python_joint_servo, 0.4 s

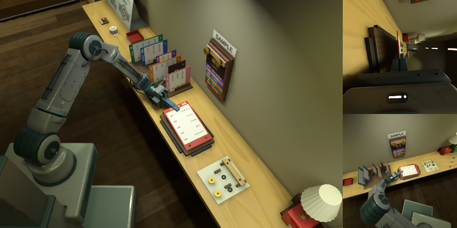R joints 22 60 -18 96 109 -74 -115, 347 -468 48, -65 -75 -13, -12 -7 99, 1. Torso joints 472. Base. Camera -407 -466 984, 61 2 -79, 1 -100 -1
arm.servo_j([0.383, 1.053, -0.307, 1.683, 1.907, -1.287, -2.011])
arm.gripper.move(0.001)
torso.move(0.472)
base.move(0.000, 0.000, 0.000)

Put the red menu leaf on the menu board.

arm.servo_j([0.388, 1.047, -0.302, 1.687, 1.909, -1.274, -2.006])
arm.gripper.move(0.000)
